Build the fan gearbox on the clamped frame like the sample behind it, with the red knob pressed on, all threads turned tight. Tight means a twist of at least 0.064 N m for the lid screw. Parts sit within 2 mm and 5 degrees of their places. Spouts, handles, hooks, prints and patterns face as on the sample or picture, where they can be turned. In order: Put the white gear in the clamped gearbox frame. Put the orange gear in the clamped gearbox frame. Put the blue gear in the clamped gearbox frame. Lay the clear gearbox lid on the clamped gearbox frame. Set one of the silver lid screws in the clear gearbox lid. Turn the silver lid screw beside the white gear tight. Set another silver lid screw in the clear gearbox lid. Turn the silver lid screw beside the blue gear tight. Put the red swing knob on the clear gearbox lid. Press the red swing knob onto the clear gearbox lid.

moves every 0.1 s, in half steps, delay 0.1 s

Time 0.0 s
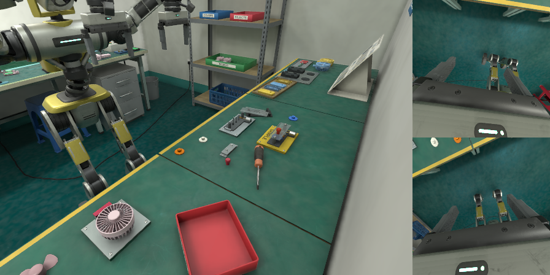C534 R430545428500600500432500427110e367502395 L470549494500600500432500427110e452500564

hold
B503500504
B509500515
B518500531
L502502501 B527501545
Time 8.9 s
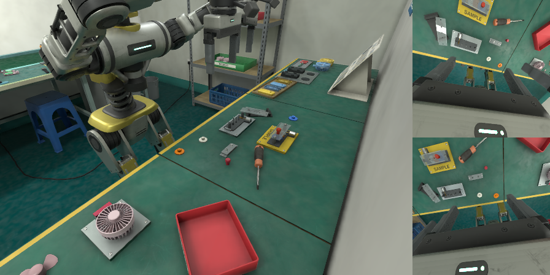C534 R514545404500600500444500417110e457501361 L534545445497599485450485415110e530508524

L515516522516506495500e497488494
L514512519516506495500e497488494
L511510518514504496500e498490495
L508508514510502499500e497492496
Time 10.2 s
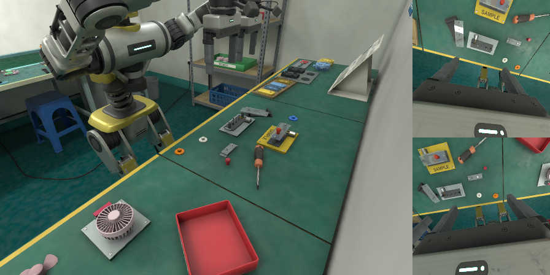C534 R512545400500600500444500417110e455502359 L536552450501600500448500415057e529505522

R468500430 L467548477500482500460
R460500411500504500500 L458564469500478500470
R456500402 L449576464500474500500e512496463
R454500398500504500500 L444580462499470502500e510494453
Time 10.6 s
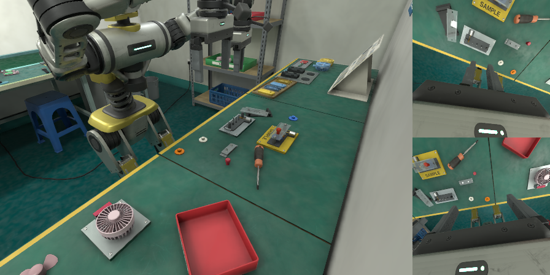C534 R504545383500600500443500418110e443504347 L528564444501600501461501408026e532505516

R452500397 L445582463499470502500e513498443
R452500397499502502500 L444582464500470500500
R454500398499504502500 L444582462500470500500
R455500397 L444582462499470502500
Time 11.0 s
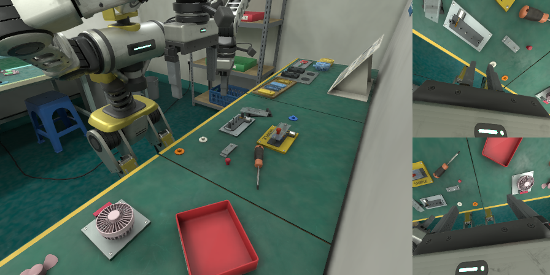C534 R494545361500600500441500420110e429509338 L516583436500600501483501401026e535505501

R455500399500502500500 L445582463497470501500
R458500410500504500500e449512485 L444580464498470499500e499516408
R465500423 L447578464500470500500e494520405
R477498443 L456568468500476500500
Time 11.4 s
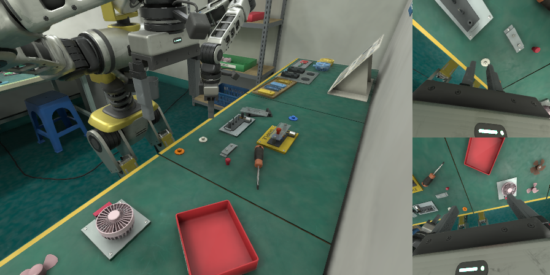C534 R485545341500600500439500421110e417512333 L504600427500600501505501400026e535509481

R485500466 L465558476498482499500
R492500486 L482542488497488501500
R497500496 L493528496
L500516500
